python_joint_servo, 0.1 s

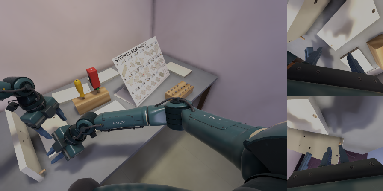R joints 59 5 -87 74 -97 35 115, 436 200 76, 3 77 -64, -83 -33 -44, 23. L joints 99 28 -126 74 -63 62 91, 539 180 117, -7 -12 -99, 83 -55 1, 80. Torso joints 405. Base. Head -22 42. Camera 107 -31 580, 69 -28 -67, -37 -93 0
right.servo_j([1.023, 0.081, -1.512, 1.293, -1.695, 0.618, 2.003])
right.gripper.move(0.023)
left.servo_j([1.732, 0.486, -2.194, 1.283, -1.094, 1.082, 1.587])
left.gripper.move(0.080)
torso.move(0.405)
base.move(0.000, 0.000, 0.000)
head.move(-0.382, 0.733)

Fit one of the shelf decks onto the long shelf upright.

left.servo_j([1.731, 0.490, -2.194, 1.288, -1.098, 1.074, 1.583])
